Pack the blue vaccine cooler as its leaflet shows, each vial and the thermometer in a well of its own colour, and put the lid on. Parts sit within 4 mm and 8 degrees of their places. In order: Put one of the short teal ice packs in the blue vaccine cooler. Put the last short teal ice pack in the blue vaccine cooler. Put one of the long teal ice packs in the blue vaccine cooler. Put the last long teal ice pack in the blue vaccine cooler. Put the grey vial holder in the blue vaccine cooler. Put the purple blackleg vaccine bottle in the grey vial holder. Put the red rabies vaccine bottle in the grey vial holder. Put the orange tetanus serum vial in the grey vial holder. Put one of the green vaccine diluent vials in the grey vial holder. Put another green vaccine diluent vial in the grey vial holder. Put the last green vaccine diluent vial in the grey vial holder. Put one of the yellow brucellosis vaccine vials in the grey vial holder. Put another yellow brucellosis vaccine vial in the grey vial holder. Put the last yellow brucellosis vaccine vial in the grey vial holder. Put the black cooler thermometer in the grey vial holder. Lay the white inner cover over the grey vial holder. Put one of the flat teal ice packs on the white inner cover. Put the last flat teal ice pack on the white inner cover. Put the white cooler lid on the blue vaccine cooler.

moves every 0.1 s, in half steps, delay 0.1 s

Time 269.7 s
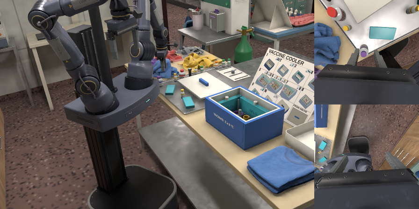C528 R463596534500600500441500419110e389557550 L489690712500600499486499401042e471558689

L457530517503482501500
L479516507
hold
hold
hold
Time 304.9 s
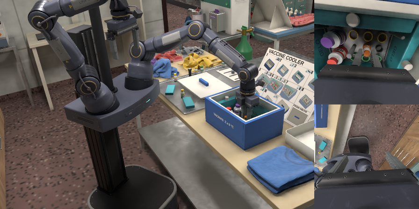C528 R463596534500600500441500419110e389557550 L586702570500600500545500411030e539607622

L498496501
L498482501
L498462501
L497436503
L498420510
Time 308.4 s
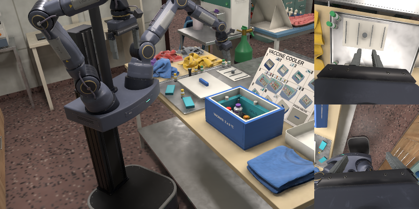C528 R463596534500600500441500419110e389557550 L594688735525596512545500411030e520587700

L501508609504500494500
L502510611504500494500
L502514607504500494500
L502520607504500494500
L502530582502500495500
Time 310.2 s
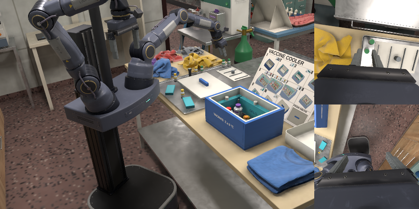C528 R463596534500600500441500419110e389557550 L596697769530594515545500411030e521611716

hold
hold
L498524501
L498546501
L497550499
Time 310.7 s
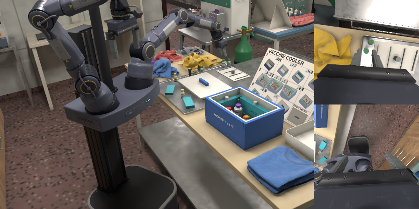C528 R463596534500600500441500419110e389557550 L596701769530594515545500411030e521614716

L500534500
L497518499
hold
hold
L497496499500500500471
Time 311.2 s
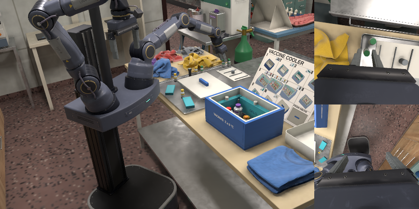C528 R463596534500600500441500419110e389557550 L596706769530594515545500411030e522617717

hold
hold
hold
hold
hold
hold
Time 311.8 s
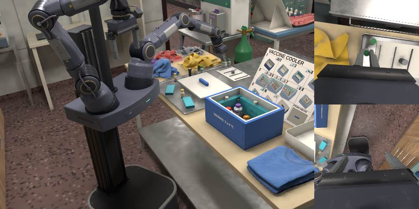C528 R463596534500600500441500419110e389557550 L596706769530594515545500411016e522617717

hold
L499474498
L498446496
L496416486
L493404470
L492410444
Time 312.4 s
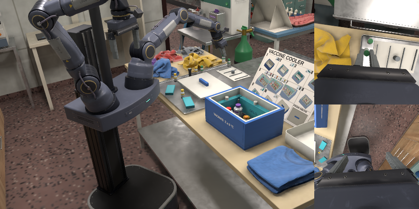C528 R463596534500600500441500419110e389557550 L596692766530594516545500411016e520605714

L491424421e475410463
L486448405
L485462395
L485476390
L485484390
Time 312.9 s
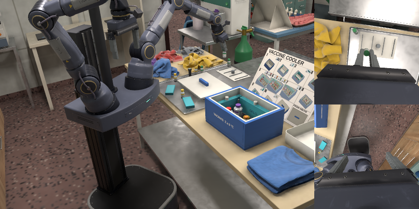C528 R463596534500600500441500419110e389557550 L592679738530594516545500411016e514584702

L485488388
L484486391
L485486388
L486486388
L486488386
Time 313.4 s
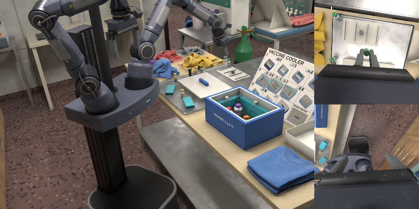C528 R463596534500600500441500419110e389557550 L589676710530594516545500411016e512572689

L485488388
L485486388
L484486391
L484488391
L485488390e497490475
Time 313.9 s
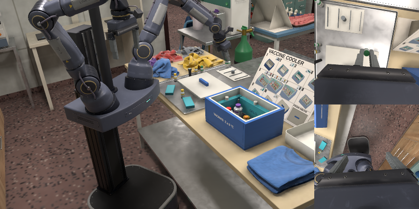C528 R463596534500600500441500419110e389557550 L585673680530594515545500411016e509566679

L486486388
L486486392
L484488387
L484488391
L485488388
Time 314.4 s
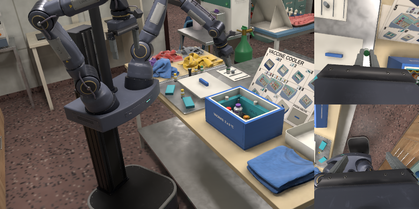C528 R463596534500600500441500419110e389557550 L582670654530594515545500411016e510565671

L485488390
L485488388
L485488388
L486488392
L485488390e525514454
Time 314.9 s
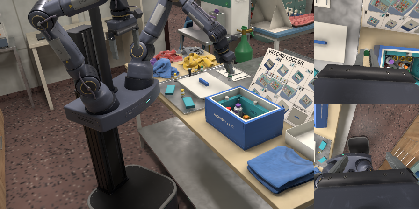C528 R463596534500600500441500419110e389557550 L578667622530594515545500411016e515566660

L485488390
L486488392
L485490390
L484494391
L485506390
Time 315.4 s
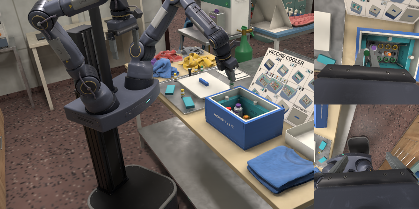C528 R463596534500600500441500419110e389557550 L575665597530594515545500411016e520571644

L486522397
L488550411
L491574432e527552433
L495594460e529554447
L497600484e526550460
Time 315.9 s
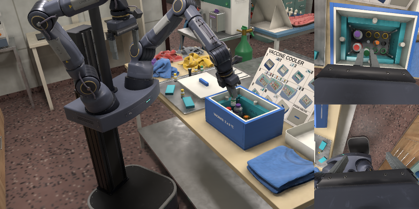C528 R463596534500600500441500419110e389557550 L573680576530594516545501411016e526582626

L497588499e520542471
L497562503
L499532503
hold
hold
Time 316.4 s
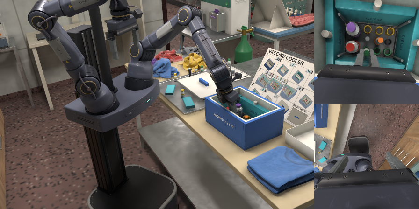C528 R463596534500600500441500419110e389557550 L573694575530594515545500411016e529589621

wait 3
L497498503
hold
L499500503
hold
hold
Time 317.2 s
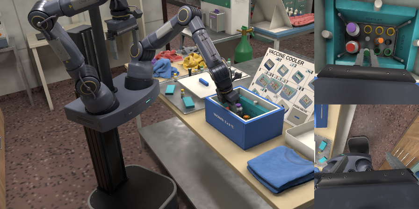C528 R463596534500600500441500419110e389557550 L573694576530594515545500411016e529589621

L499504503
L499510503
L499514503
L498512501
L498514501
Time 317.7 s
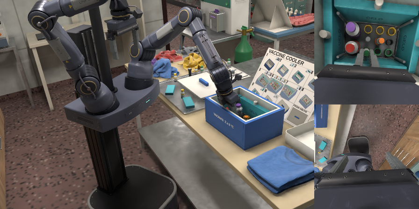C528 R463596534500600500441500419110e389557550 L573697576530594515545500411016e529590621

L498516501
L499520503
L499518503
L498512501
hold
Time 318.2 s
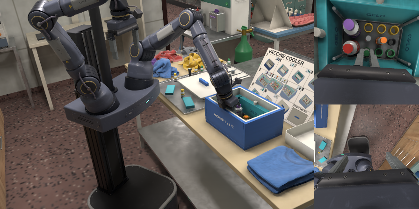C528 R463596534500600500441500419110e389557550 L573701576530594515545500411016e530593619

hold
hold
L499500503500500500514
L499500503500500500511
hold
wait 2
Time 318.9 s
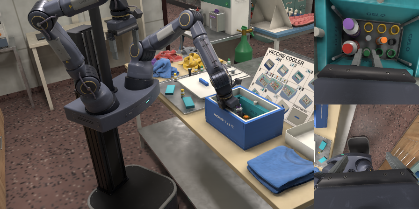C528 R463596534500600500441500419110e389557550 L573702576530594515545500411027e530593619

hold
L498488501
L498470501
L498448501
L499428503
L497416517
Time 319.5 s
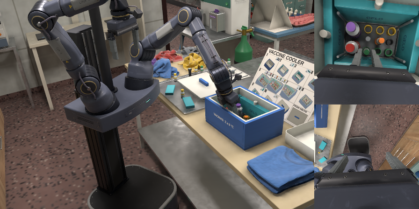C528 R463596534500600500441500419110e389557550 L573692576530594515545500411027e528587622

L496410539499500503500e485448559
L493422567498500505500
L490446590498498505500
L488472604498498505500
L489492611498500505500
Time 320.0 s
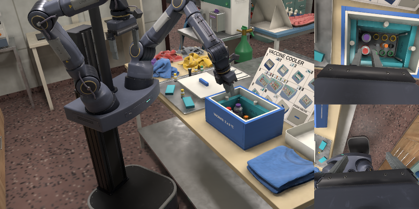C528 R463596534500600500441500419110e389557550 L571675594527595514545500411027e523574641

L489504611498500505500
L487510611496500506500
L487510611496500506500
L487510611498500505500
L488510613499500507500
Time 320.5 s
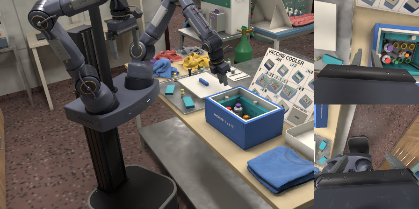C528 R463596534500600500441500419110e389557550 L568678626522597511545500411027e517567659

L486512610499500507500
L487512611498498505503
L487510611496498506500
L486510610496500506500
L488510609498500505500
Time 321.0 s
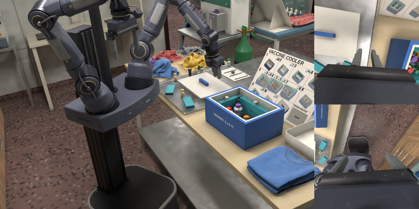C528 R463596534500600500441500419110e389557550 L565681652517598508545500411027e510565672

L487510611498500505500
L487510611498500505500
L486510614498500505500
L487510611498500505500
L488510613498500505500e493512538
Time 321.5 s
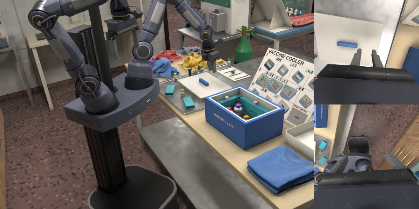C528 R463596534500600500441500419110e389557550 L562684681512599506545500411030e506565681

L487510611498500505500
L485510612496500506500
L487510611496500506500
L488510609498500505500
L487510611498500505500
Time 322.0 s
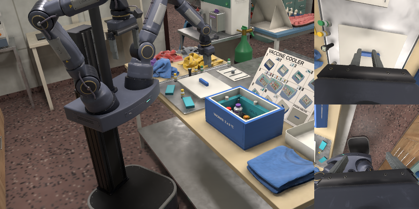C528 R463596534500600500441500419110e389557550 L560687710507600503546500411030e506570691

L485510608498502505500
L485512612498500505500
L487516611498500505500
L487520607498500505500
L488528595500500504500
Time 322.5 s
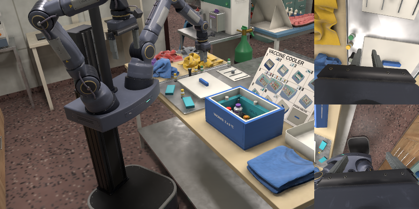C528 R463596534500600500441500419110e389557550 L556692741501600500545500411030e509580703

L491536572499500503500
L494532545
L496516520
hold
hold
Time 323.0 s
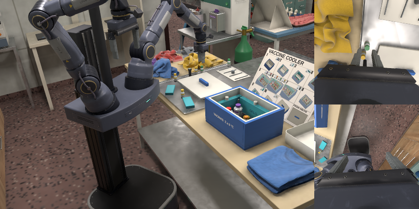C528 R463596534500600500441500419110e389557550 L555697749500600500545500411030e511588709

hold
hold
hold
L498498496
hold
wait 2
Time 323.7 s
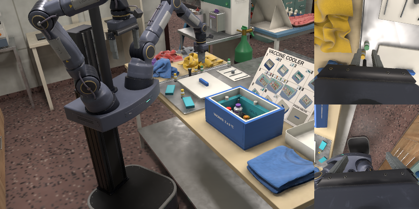C528 R463596534500600500441500419110e389557550 L556697749500600500545500411030e511588709

L500522500e503516512
L500544500e508530518
L498550501
L499534498
L499518498
